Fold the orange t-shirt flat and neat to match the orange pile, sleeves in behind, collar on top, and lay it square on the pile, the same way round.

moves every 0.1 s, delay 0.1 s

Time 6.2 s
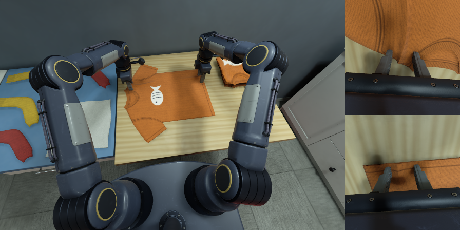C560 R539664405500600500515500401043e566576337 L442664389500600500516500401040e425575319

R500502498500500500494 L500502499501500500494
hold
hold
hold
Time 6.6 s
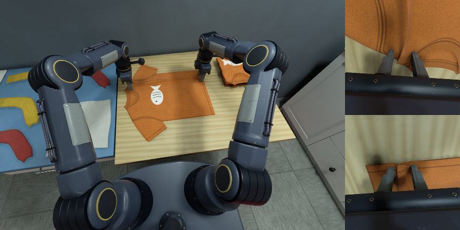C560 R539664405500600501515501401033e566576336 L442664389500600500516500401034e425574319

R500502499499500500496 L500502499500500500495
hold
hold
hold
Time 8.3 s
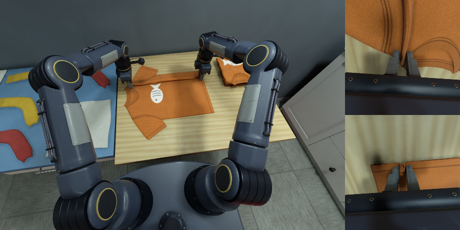C560 R539664405500600500516501401014e566576336 L442664389500600500516500401014e425575319

hold
hold
hold
R500502499499500500497 L500502499501500500497
hold
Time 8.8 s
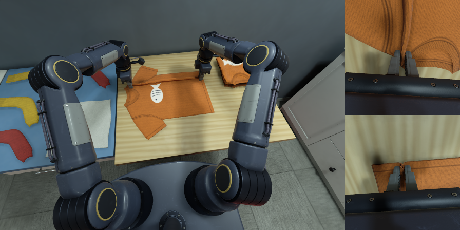C560 R539664405500600501516501401005e566576336 L442664389500600500516500401005e425575319

R500502498
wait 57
R500500498 L500500499
R500498498500500500500 L500498499
R500495498501500500500 L500494499
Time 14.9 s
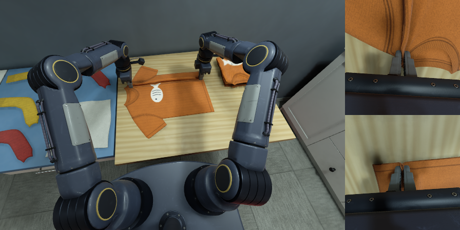C560 R539664405500600500516500401005e566576336 L442664389500600500516500401005e425574318

R500490499 L500490498501500501500
R500485499502500500500 L500486498502500501500
R500482499502500500500 L500483499
R500479498502500500500 L500479499502500500500
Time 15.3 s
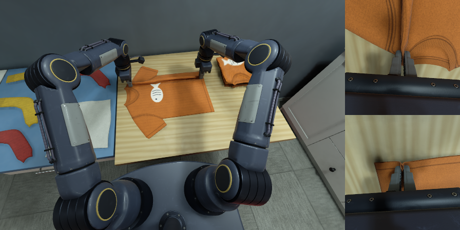C560 R539660404500600501516501401005e566574335 L442661389500600501516501401005e425572317

R500477499502500500500 L500477500502500500500
R500475499502500500500 L500475499503500500500
R500474499503500500500 L500474499503500500500
R500472499503500501500e504491493 L500472499503500501500
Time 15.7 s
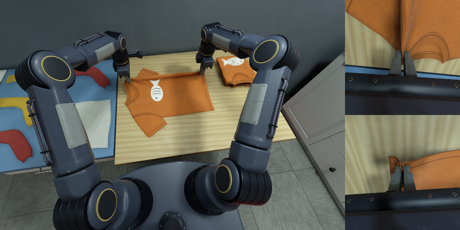C560 R539652404499600504516504401005e567569332 L442652389499600504516504401005e425567314

R500471499503500501500 L500471499503500501500
R500472499503500500500 L500471499503500501500
R499471499504500500500 L499471499504500500500
R499471500505500501500 L499471500505500500500
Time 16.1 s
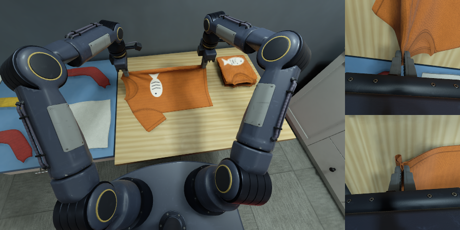C560 R539640404499600509516509402005e568563328 L442640389498600509516509402005e425561310

R500471501506500501500 L499471501506500501500
R500470502506500501500 L500471502506500501500
R500470502506500501500 L499471502506500501500
R499470504506500501500 L499471503506500501500
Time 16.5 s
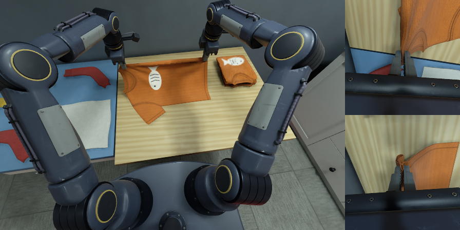C560 R539629405497599516515516403005e569558323 L442628390497599516516516403005e425556305

R499471504506500500500 L499471504506500501500
R499470505507500500500 L499470505506500501500
R499471505507500501500 L499471505506500501500
R499471505506500501500 L499471505506500501500
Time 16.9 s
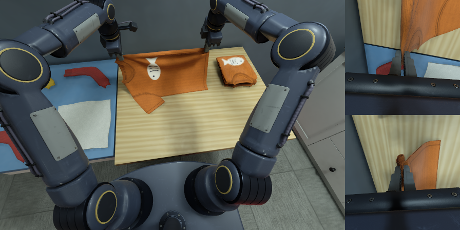C560 R539617407496597524515525404005e569554319 L442617391496597524515525404005e426552301

R499472505506500501500 L499472506506500501500
R499473506507500501500 L499473506507500501500
R499473507507500501500 L498473506507500501500
R499473507507500501500 L498473507508500501500
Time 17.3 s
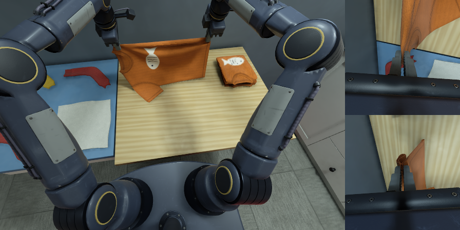C560 R538605410495594533515534407005e569551316 L441605394495594533515533407005e426549298

R498473508508500501500 L498474509508500501500
R498474510509500501500 L499474510508500501500
R498473511509500501500 L498473511509500501500
R498475512508500501500 L498474512509500502500
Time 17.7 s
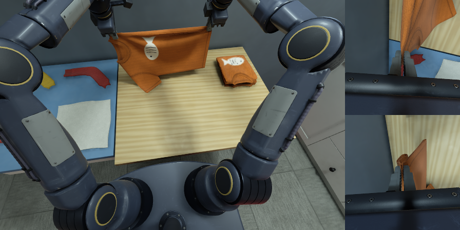C560 R538595413493590543514544411005e569549315 L441595398493590543514543411005e427547296

R498476512508500501500 L497476512508500502500
R498478512508500501500 L498478512507500501500
R498480512507500501500 L497480511507500501500
R498482511506500501500 L498482510506500501500
